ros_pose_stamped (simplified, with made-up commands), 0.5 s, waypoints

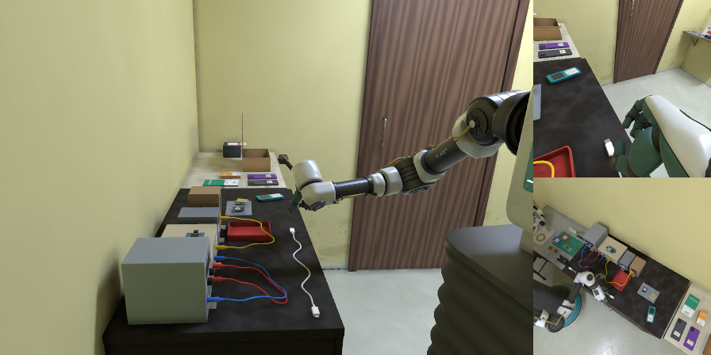R 302 -630 89, 30 -38 -88, -79 -62 0, 10, tips 17 29 106, 18 65 108, 7 44 74, -10 40 66, -21 39 59. Base. Camera 595 436 538, -17 -94 -30, -98 17 1
pose: {position: {x: 0.3016, y: -0.6297, z: 0.0894}, orientation: {x: 0.872, y: -0.422, z: 0.224, w: 0.111}}
gripper: {position: 0.0101}
thumb: {thumb_x: 0.0172, thumb_y: 0.0292, thumb_z: 0.1061}
index: {index_x: 0.0176, index_y: 0.0650, index_z: 0.1076}
middle: {middle_x: 0.0066, middle_y: 0.0437, middle_z: 0.0738}
ring: {ring_x: -0.0097, ring_y: 0.0402, ring_z: 0.0660}
little: {little_x: -0.0214, little_y: 0.0394, little_z: 0.0595}
base: {forward: 0.0000, left: 0.0000, turn_left: 0.000}

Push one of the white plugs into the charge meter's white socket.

pose: {position: {x: 0.3012, y: -0.6262, z: 0.0664}, orientation: {x: 0.835, y: -0.490, z: 0.215, w: 0.127}}
gripper: {position: 0.0200}
thumb: {thumb_x: 0.0172, thumb_y: 0.0222, thumb_z: 0.1071}
index: {index_x: 0.0166, index_y: 0.0705, index_z: 0.1076}
middle: {middle_x: 0.0066, middle_y: 0.0437, middle_z: 0.0740}
ring: {ring_x: -0.0097, ring_y: 0.0403, ring_z: 0.0662}
little: {little_x: -0.0213, little_y: 0.0396, little_z: 0.0591}
base: {forward: -0.0001, left: 0.0001, turn_left: 0.000}
